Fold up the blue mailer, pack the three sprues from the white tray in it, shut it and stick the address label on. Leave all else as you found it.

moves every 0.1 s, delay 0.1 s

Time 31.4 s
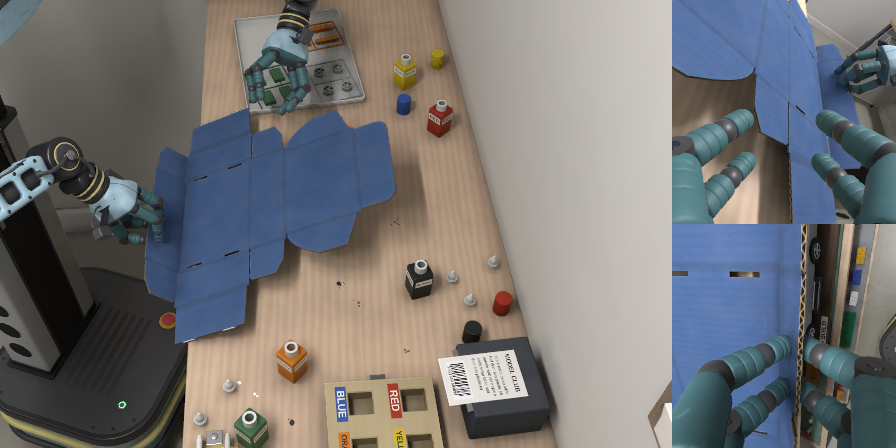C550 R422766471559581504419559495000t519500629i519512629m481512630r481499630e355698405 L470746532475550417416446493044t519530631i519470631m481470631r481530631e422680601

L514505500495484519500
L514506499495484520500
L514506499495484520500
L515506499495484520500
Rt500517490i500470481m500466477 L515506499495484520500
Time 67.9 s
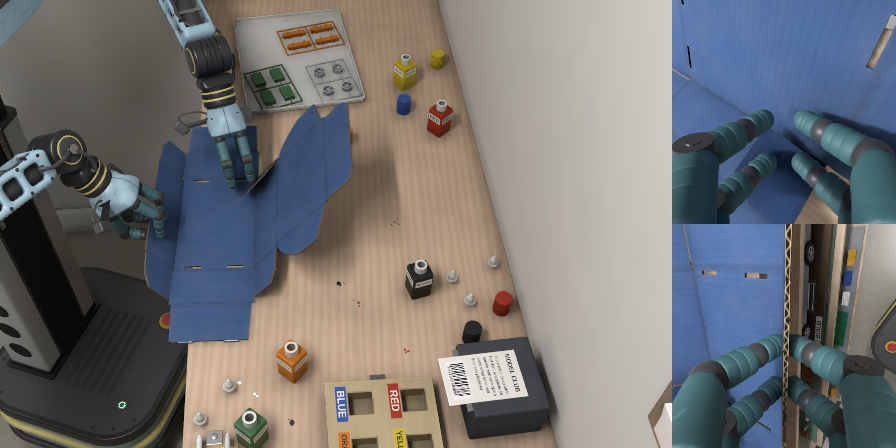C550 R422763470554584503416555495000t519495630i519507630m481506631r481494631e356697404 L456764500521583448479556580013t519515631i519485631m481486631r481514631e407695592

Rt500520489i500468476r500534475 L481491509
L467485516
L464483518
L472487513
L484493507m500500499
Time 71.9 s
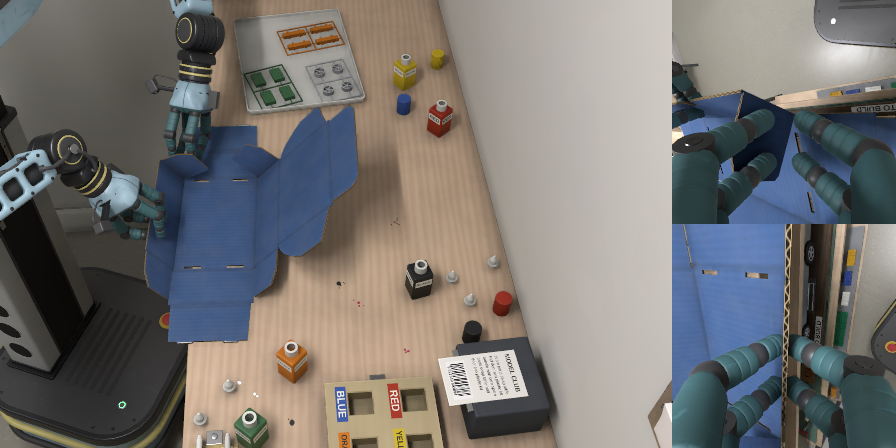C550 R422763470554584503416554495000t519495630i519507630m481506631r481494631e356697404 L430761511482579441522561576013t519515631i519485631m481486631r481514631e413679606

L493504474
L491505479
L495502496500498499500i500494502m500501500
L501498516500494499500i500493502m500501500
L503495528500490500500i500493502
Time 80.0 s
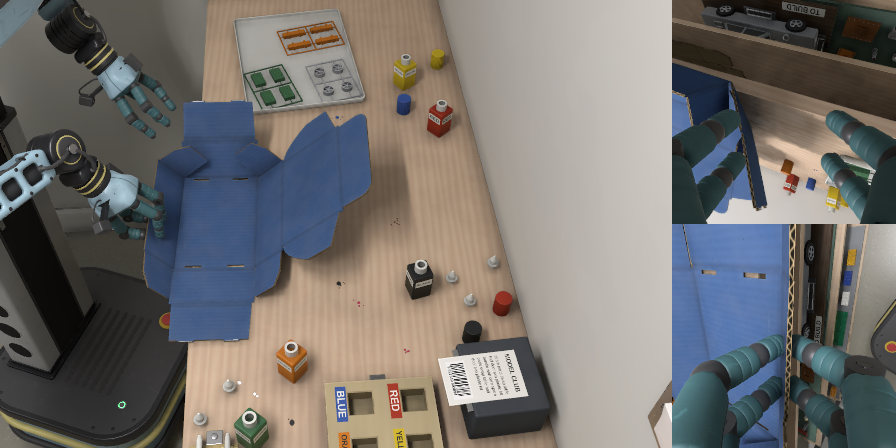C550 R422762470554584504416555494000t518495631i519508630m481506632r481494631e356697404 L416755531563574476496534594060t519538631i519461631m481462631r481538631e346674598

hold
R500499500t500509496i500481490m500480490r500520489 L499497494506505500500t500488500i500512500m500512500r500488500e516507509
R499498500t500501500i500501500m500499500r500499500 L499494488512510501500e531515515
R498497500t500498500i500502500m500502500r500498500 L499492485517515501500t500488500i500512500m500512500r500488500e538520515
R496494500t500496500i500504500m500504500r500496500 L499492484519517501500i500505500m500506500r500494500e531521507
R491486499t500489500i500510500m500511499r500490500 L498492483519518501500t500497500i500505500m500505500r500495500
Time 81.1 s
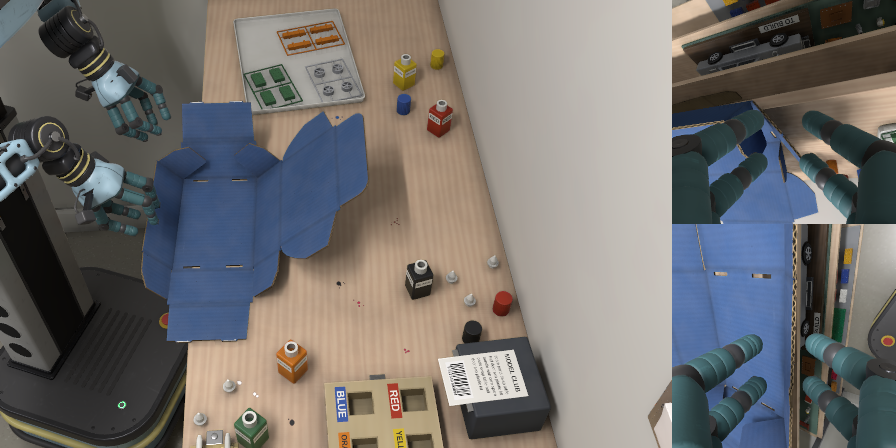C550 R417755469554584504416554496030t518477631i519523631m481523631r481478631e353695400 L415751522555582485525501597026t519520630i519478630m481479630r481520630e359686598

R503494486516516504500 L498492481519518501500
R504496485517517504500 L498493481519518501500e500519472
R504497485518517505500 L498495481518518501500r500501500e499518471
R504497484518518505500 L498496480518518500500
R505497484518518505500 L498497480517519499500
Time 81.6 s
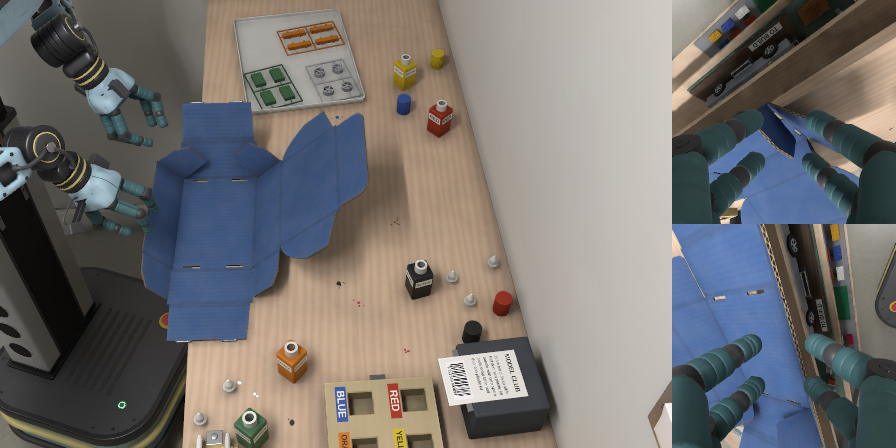C550 R417751464551585511415547526030t518477631i519523631m481523631r481477631e348690395 L414748514551586495550475583030t519523631i519477631m481477631r481522631e360694588

R505497485518518505500 L498498479517520499500
R505497485519518505500 L498500479516520499500
R505497485518517505500 L498502479516520498500
R505497485518518504500 L498503479515521498500
R505496485518518504500 L498504479515521498500
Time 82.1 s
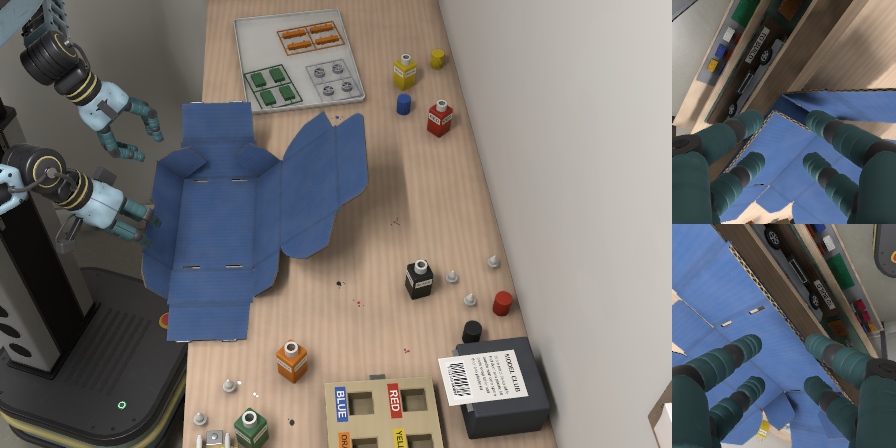C550 R419751459549585520422532554030t518477631i519523631m481523631r481477631e345685390 L414747506552585501567458561030t519523631i519477631m481477631r481523631e363700578

R504497485518518505500 L499505479514522498500
R504497485518517505500 L499506479514522498500
R505497485518517505500 L499506479514522498500
R505497485518518505500 L499506479513521497500
R505497485518518505500 L500508481511519498500
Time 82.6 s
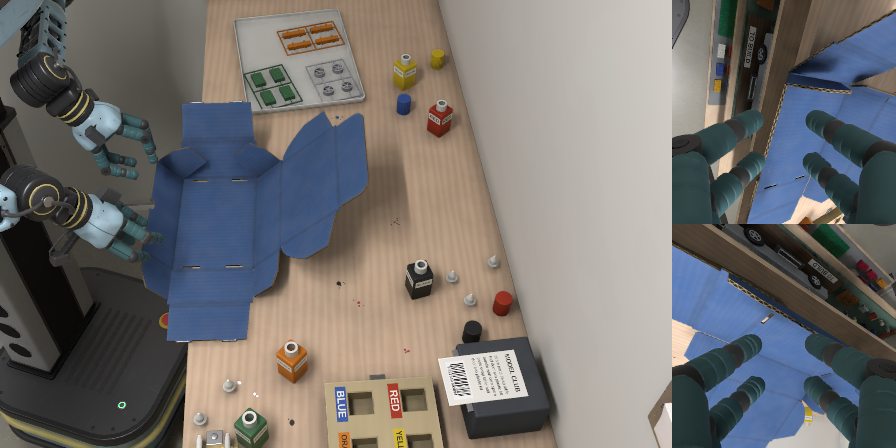C550 R421749452549582530438508578030t518477631i519523631m481523631r481477631e341679386 L413750497556583503580446526030t519523631i519477631m481477631r481523631e368705570

R504497485518518504500 L503511485509515498500
R504497486518518504500 L509517491506510499500
R504496486518518504500 L515523497
R504497486518518505500 L519527501
R505497486518517505500 L520527502
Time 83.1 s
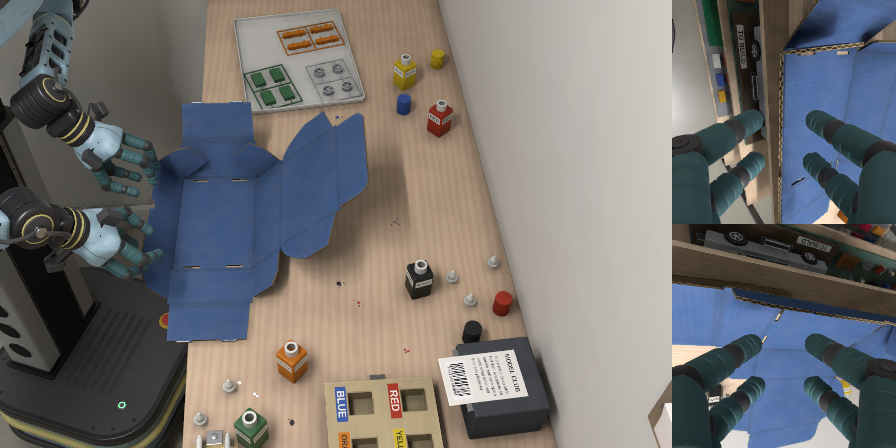C550 R423748446552577537460483590030t518477631i519523631m481523631r481477631e339674384 L415755491558581502581442503030t519523631i519477631m481477631r481523631e373707565

R509499487518515504500 L514520502
R516500487517511503500
R528503489515505501500 L503504501
R540507489513499498500e534506499
R554511488511494496500e537521508
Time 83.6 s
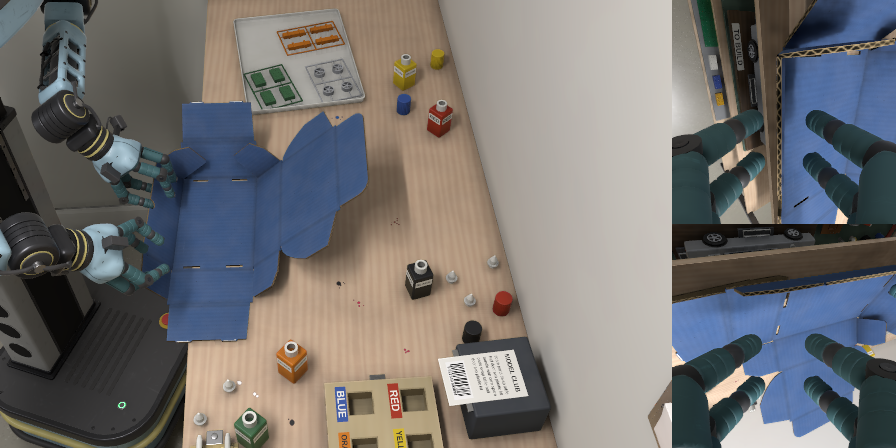C550 R427748441555570545478459589030t518477631i519523631m481523631r481477631e341671382 L420762491558581502581442503030t519523631i519477631m481477631r481523631e376708565

R564512488511491495500e538537521
R570512490513489493500e543548533
R571511492515488492500
R568510494514489492500
R561509495513490493500
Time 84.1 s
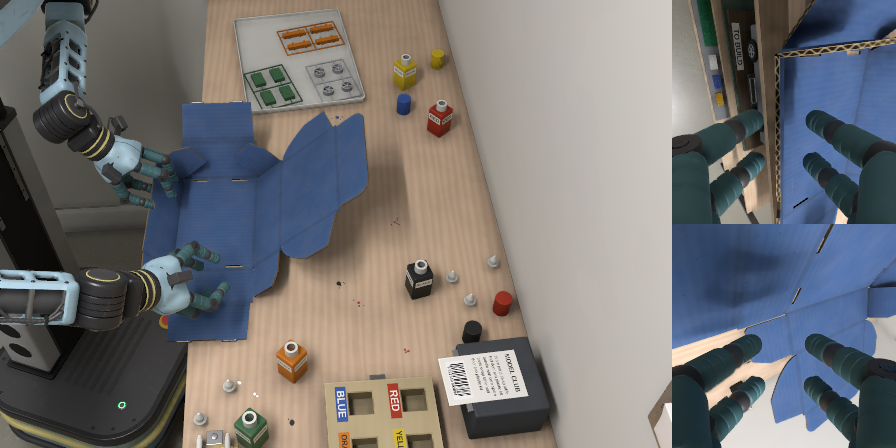C550 R452754436552558563466447578030t518477631i519523631m481523631r481477631e357685390 L421762491558581502581442502030t519523631i519477631m481477631r481523631e376708565

R553508497511491494500
R535505501508493496500
R518502503
hold
hold
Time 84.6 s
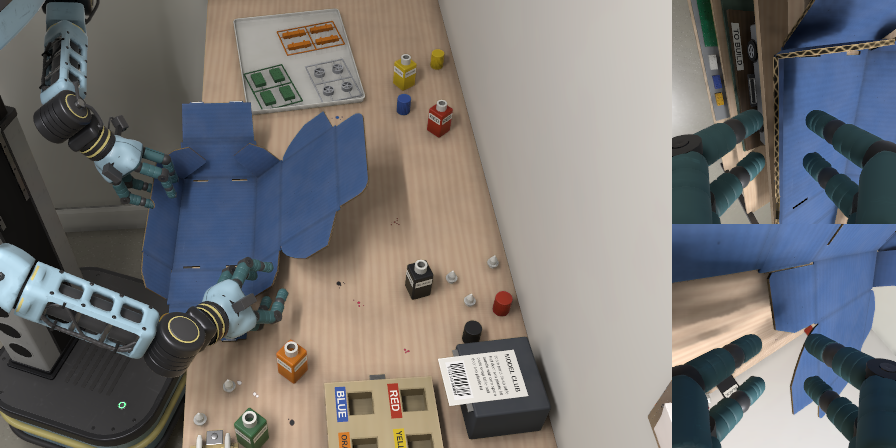C550 R472756434548543576453440564030t518477631i519523631m481523631r481477631e382691408 L421762491558581502581442503030t519523631i519477631m481477631r481523631e376708565

hold
L499500501
hold
hold
R500499502
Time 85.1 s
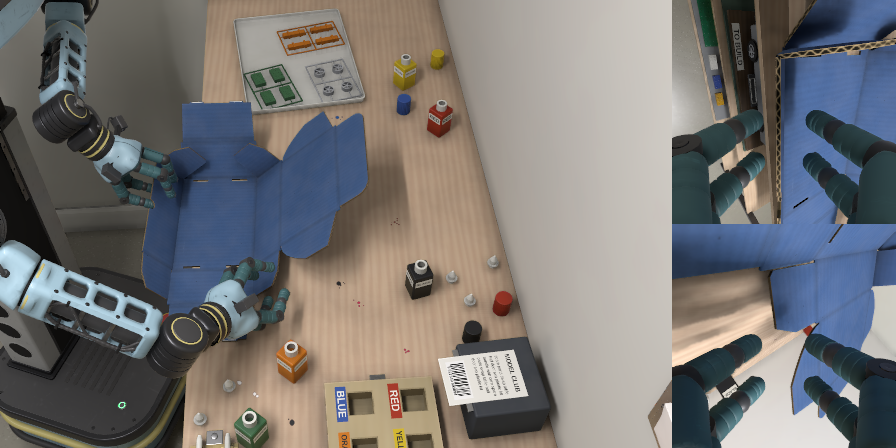C550 R472756434548543576452440564030t518477631i519523631m481523631r481477631e383691408 L421762491558581502581442503030t519523631i519477631m481477631r481523631e376708565

L499500502
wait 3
Lt500495500i500504500m500505500r500495500
hold
Lt500495500i500504500m500505500r500495500
Lt500495500i500504500m500505500r500495500
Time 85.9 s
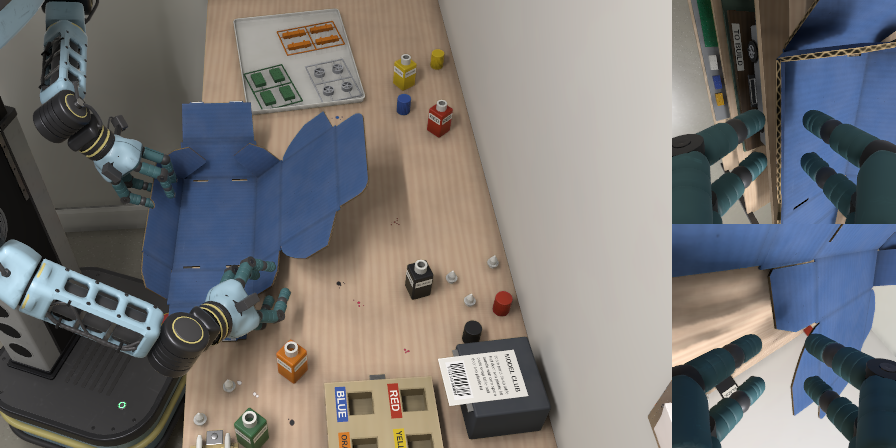C550 R472756435548543576452440564030t518477631i519523631m481523631r481477631e383691409 L421762491558581502581442503024t519520631i519480631m481480631r481520631e376708565

Lt500495500i500504500m500505500r500495500
Lt500495500i500504500m500505500r500495500
Lt500495500i500504500m500505500r500495500
Lt500495500i500504500m500505500r500495500
Lt500495500i500504500m500505500r500495500
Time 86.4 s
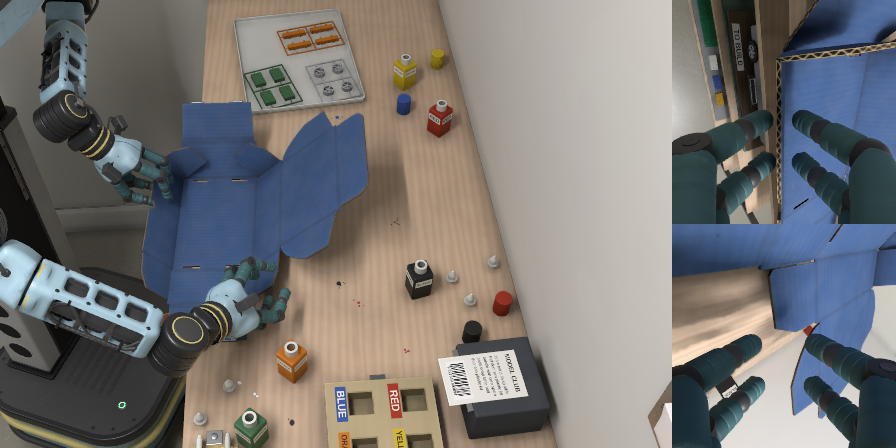C550 R472756435548543576452440564030t518477631i519523631m481523631r481477631e383691409 L421762491558581502581442503012t519513631i519485631m481487631r481513631e376708565

Lt500495500i500504500m500505500r500495500
Lt500495500i500504500m500506500r500495500
Lt500499500i500504500m500501500r500495500
Lt500498499i500501500m500503499r500498499
Lt500490495i500513494m500517492r500486493
Lt500482489i500525485m500529482r500474483
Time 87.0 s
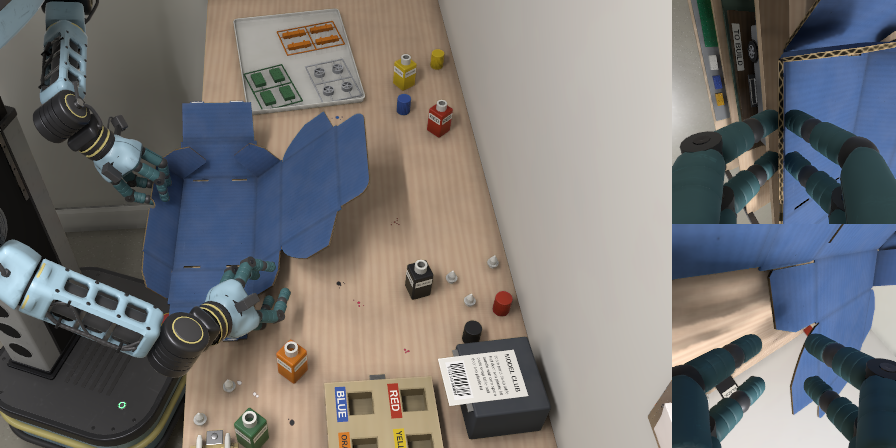C550 R472756435548543576452440564030t518477631i519523631m481523631r481477631e383691409 L421762491558581502581442502001t518507632i519490631m481491632r481507632e376708565

Lt500477485i500532478m500535474r500468476
Lt500478487m500534475
Lt500479487i500530479r500469477
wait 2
R504507510
R507513518499499501500
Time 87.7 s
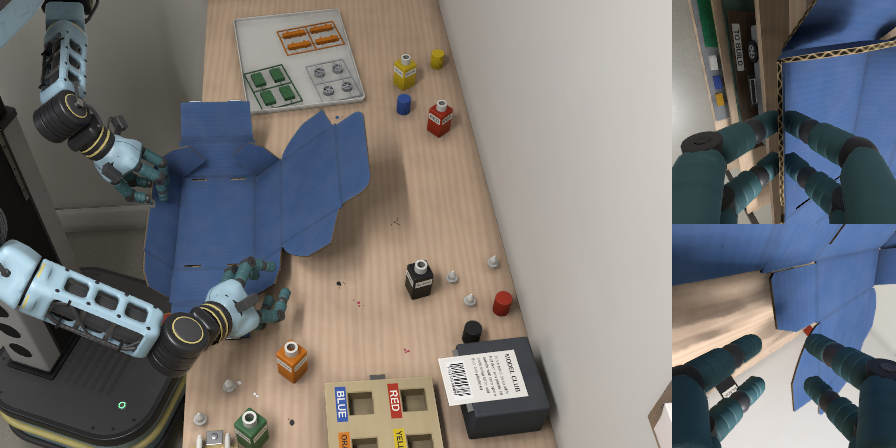C550 R472756435548543576453440564030t518477631i519523631m481523631r481477631e383691409 L421762491558581502581442502000t519505630i519492630m481493631r481505630e376708565

R508513523
R506509524499499501500
R504505523
R501501523
R497497517500500501500
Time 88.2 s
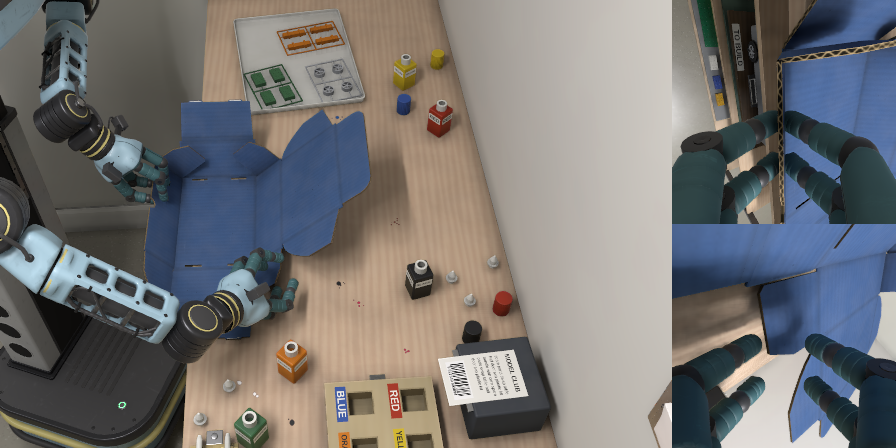C550 R475761443547544577452440564030t518477631i519523631m481523631r481477631e389691415 L421762491558581502581442502000t519505630i519492630m481493631r481505630e376708565

R493493511500500502500
R488487506499501506500e477500476
R483482506499503509500e473496468
R479481510500505512500
R478481514502508512500t500501500 Lt500480488
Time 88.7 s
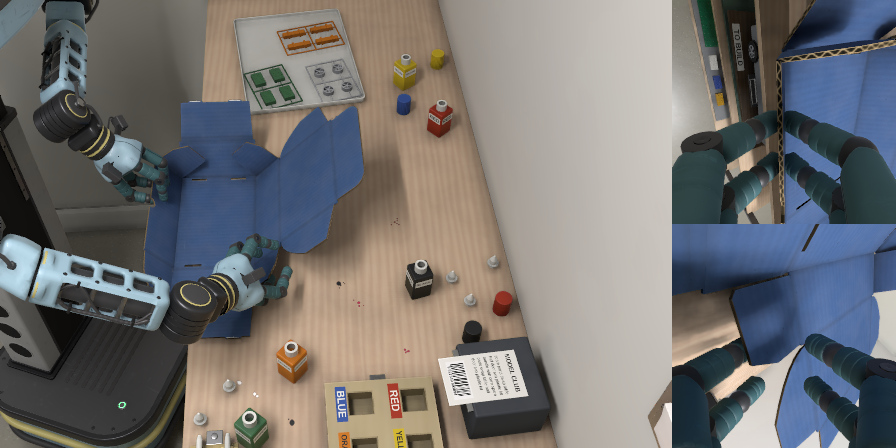C550 R473758447545548575456438565030t518476631i519523631m481523631r481477631e382692409 L421762491558581502581442503000t519505630i519492630m481493631r481506630e376708565

R479484519503511512500
R482486523504515510500
R485489527506518507500
R488493530507520504500t500502500
R492497531507521500500t500503500
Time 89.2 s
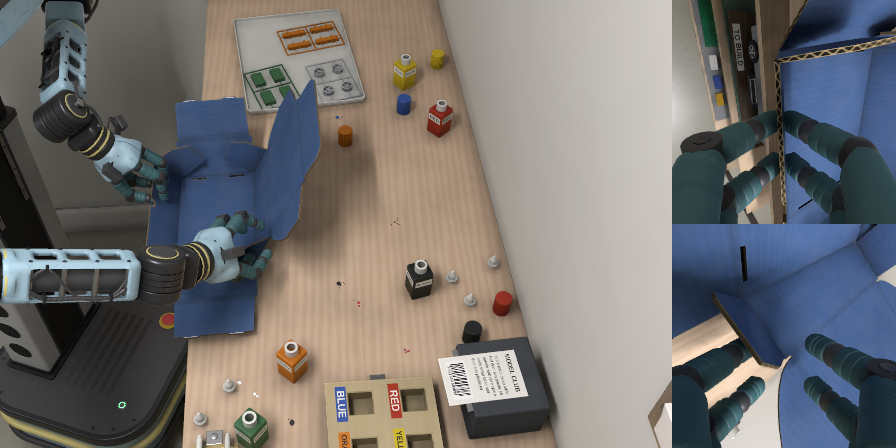C550 R465752454551553568480430569031t518476631i519523631m481523631r481477631e371690399 L421763491558581502581442503000t519504630i519492630m481494631r481506630e376707565

R496501532506521496500e498500499
R501504534504520492500e519491498
R503507531502518490500t501502499e539482499
R505510524499515490500e539487506
R506511515498511492500e527496511
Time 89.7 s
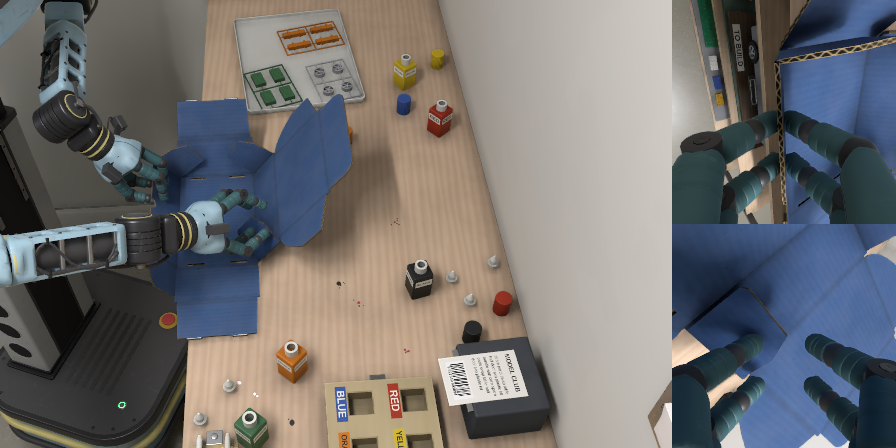C550 R465753467571544554494427568029t519478631i519523631m481523631r481477631e373688398 L421762491558581502581442503000t519505630i519492630m481494631r481506630e376707565

R501504501499502498500e511495501
R496493489501493504500e502486487
R493487480501487507500t500499500e509469478
R493487477500484508500e528452479
R496491474498482508500t499499500e544438487
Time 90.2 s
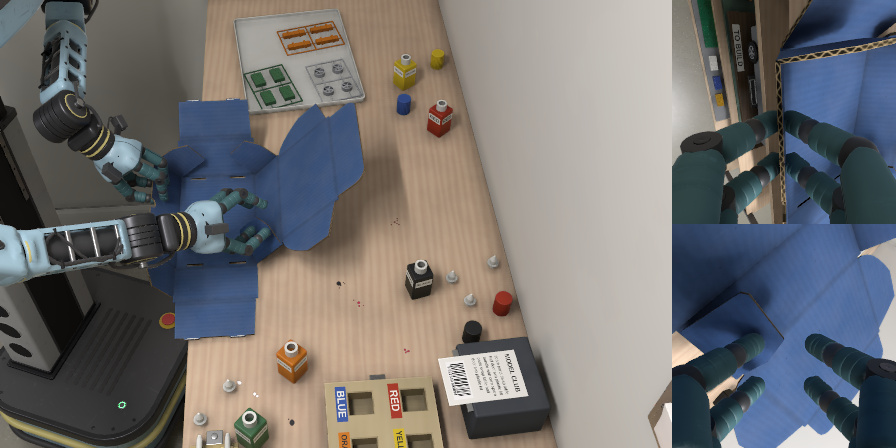C550 R465753465570544556492427567028t519478631i519523631m481523631r481477631e380683397 L421762491558581502581442503000t519505630i519492630m481494631r481506630e376708565

R498494470496480507500t499499500e550436497
R502498468494479504500e545447507
R505501468493478501500e536464514
R504501475494483500500e524480513
R502501485496489500500e513490509
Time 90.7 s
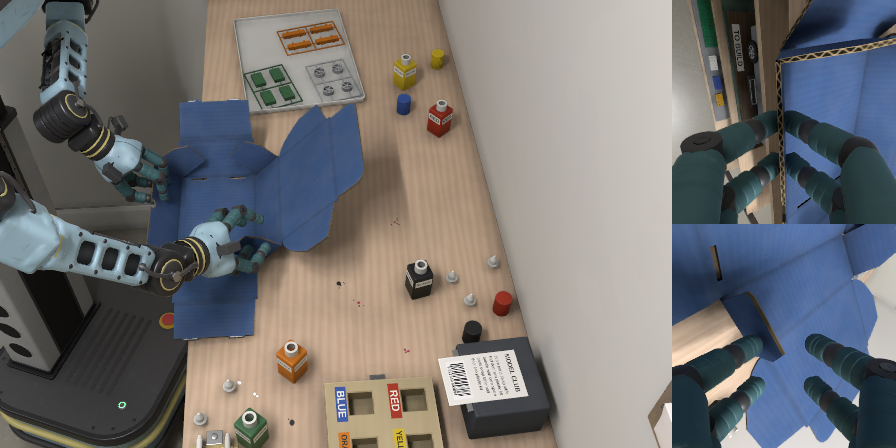C550 R465752455553550568480429567029t518477631i519523631m481523631r481477631e396663395 L421762491558581502581442502000t519505630i519492630m481494631r481506630e376708565

hold
hold
hold
R500499501 Lt500481489r500468476
R500499500t500502500i500497500m500497500r500504499
R493494494499499501500t500504500i500495500m500495500r500506499e494495492
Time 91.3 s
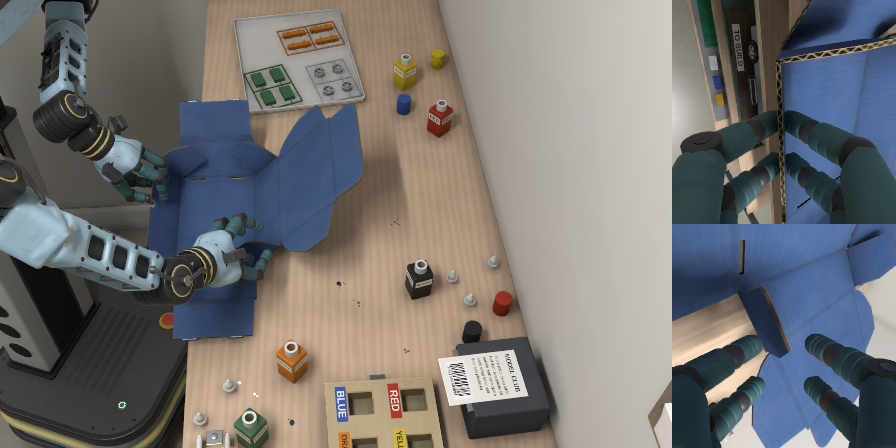C550 R465752452547552571474431568029t518477631i519523631m481523631r481477631e399660397 L421762491558581502581442502000t519505630i519492630m481493631r481506630e376707565

R485489486499498502500r500505500e488489484
R476490480497497506500t500504500i500496500m500495500r500504500e485484480
R468497479496495511500t500504500i500496500m500495500r500504500e490481485
R464504479494493516500i500496500e496480491
R461509479492492520500t500501500m500497499e501481496
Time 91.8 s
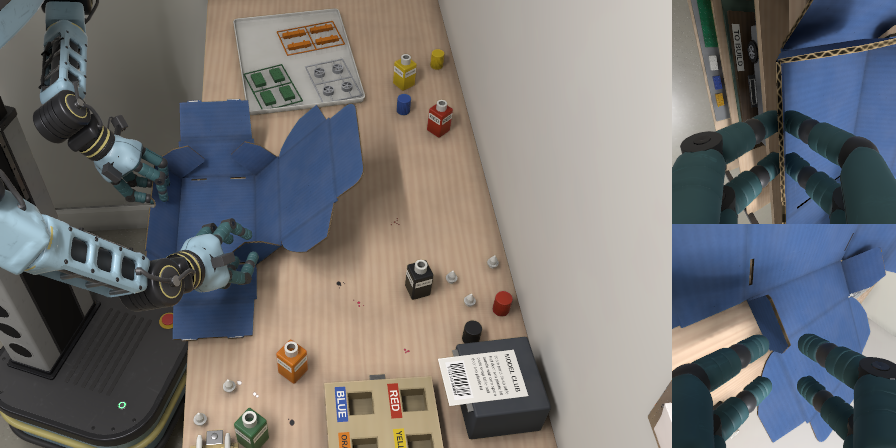C550 R459750446542556571475432569018t518483631i519517631m481517631r481483631e395656392 L421762491558581502581442502000t519505630i519492630m481493631r481506630e376707565

R459512479491492522500t500506498i500490496m500490496r500511496e501485497
R458514478491492523500t500501500i500498500m500498500r500502500e499490497
R457515478491492523500t500505498i500492497m500492497r500508497e497494497
R457515478490492523500t500498501i500501501m500502501r500498501e496497497
R455518479491493520500i500504502m500504502r500496502e494503496
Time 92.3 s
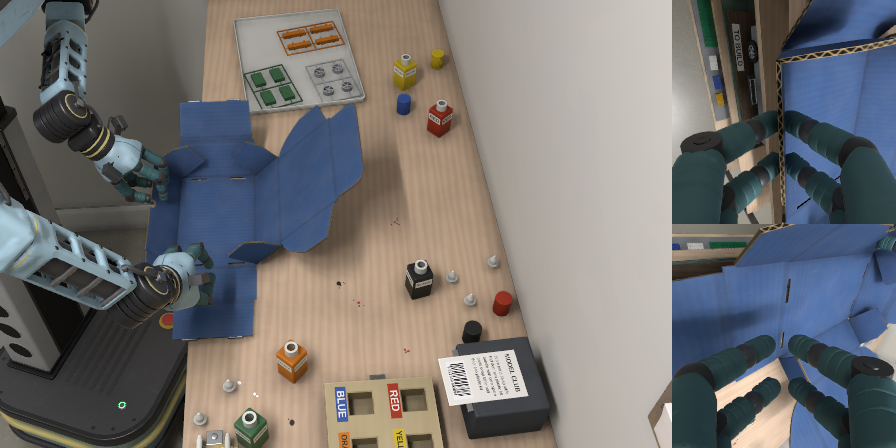C550 R443754437517572568487434574008t518487630i519511629m481511629r481490629e394650390 L421762491558581502581442502000t519505630i519492630m481493631r481506630e376708565

R452521481493495516500t500498502e490507494
R452523485496497510500e482511490
R454523490498498506500e477516488
R460518498i500501500e476515488
R468512506499499501500e479511490
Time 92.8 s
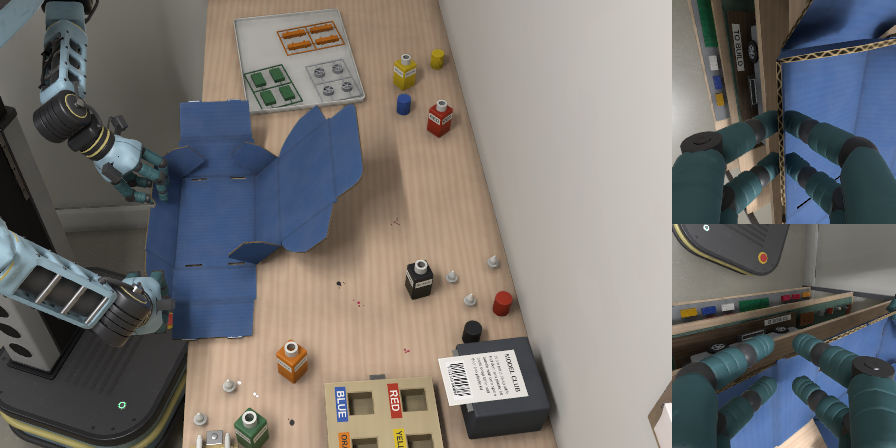C550 R424763430497578562495438578012t518486631i519514631m481514631r481486631e388653386 L421762491558581502581442502000t519505630i519492630m481493631r481506630e376707565

R475506513e482508492
R482503518e487506495
R490501522e493506498
R499500524e500506502
R507499520e504506504
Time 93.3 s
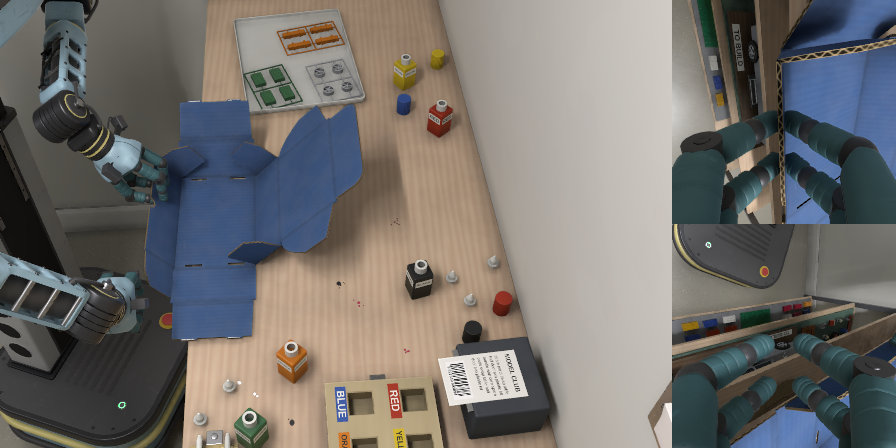C550 R415766433496579561495438579013t518486631i519515631m481514631r481486631e382657383 L421762491558581502581442502000t519505630i519492630m481493631r481506630e376707565

R512498513e504505504
R517495507e504504503
R521491505e504503503 Lt500482490m500534475
R525489506e506503504
R526487510500499500500e509503506
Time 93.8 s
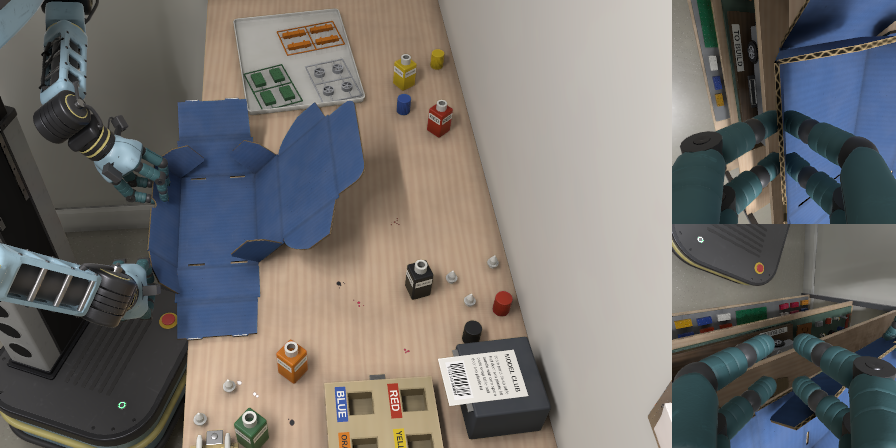C550 R419765439496579562495438579013t518486631i519515631m481514631r481486631e383659385 L421763491558581502581442503000t519505630i519492630m481494631r481506630e376708565

R526488515500494500500e515504510
R525489519500488500500
R522491522500482500500
R518493523499478500500m500501500
R513495525499477500500
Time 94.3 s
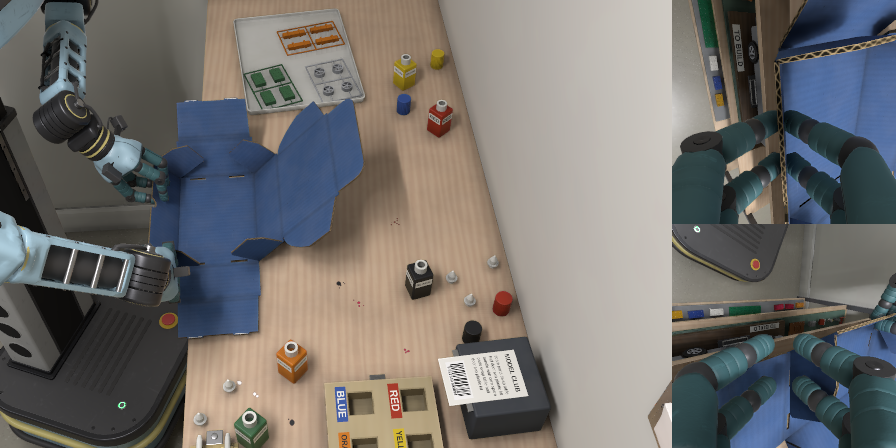C550 R429761445490579561486438577013t518486631i519515631m481514631r481486631e390660389 L421762491558581502581442503000t519505630i519492630m481494631r481507630e376708565

R509497527500478500500
R503500528500481500500
R497502528500485500500m500502500
R491505526
R488506523
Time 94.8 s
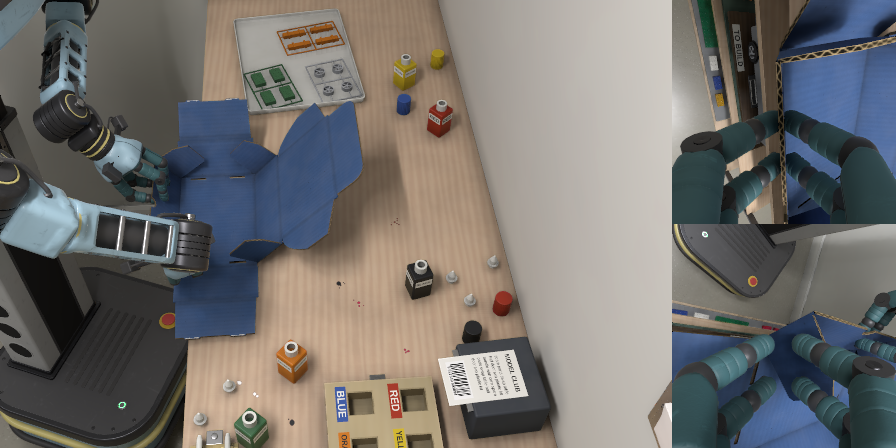C550 R433760454473579555465438571010t518486631i519512630m481514631r481486631e400662399 L421763491558581502581442503000t519505630i519492630m481494631r481506630e376708565

R493503508500500499500i500505502m500500501
R501498489500505499500i500506502m500499500
R506494475500509500500i500506502
R506494470500512500500
R501496471500516500500i500503501
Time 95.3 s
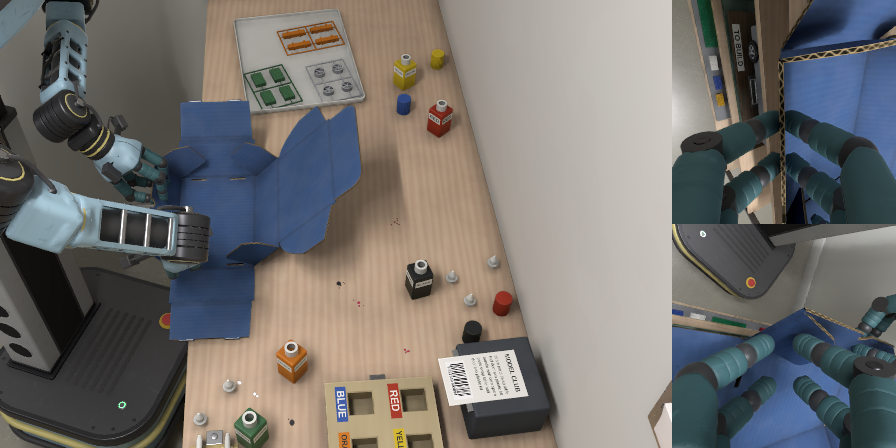C550 R431761456473579555465438571013t518486631i519515631m481515631r481486631e399663399 L421762491558581502581442502000t519505630i519493630m481494631r481506630e376708565

R496498474500520500500i500501500
R492499475500523500500i500498500
R490500477500524500500i500498499
R492500482500519500500
hold
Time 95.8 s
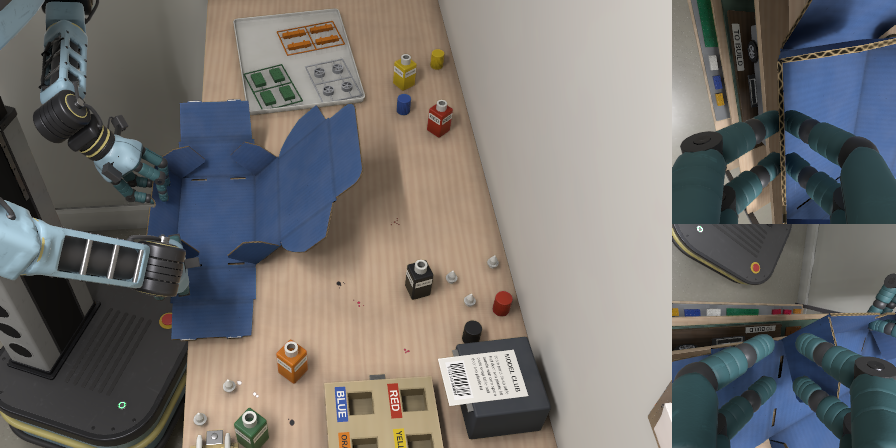C550 R431760445489579561485438577014t518486631i519516632m481514631r481486631e390660389 L421762491558581502581442502000t519505630i519492630m481494631r481506630e376708565

hold
hold
hold
hold
R496501497496502493500t500497500i500503500m500503500r500496500
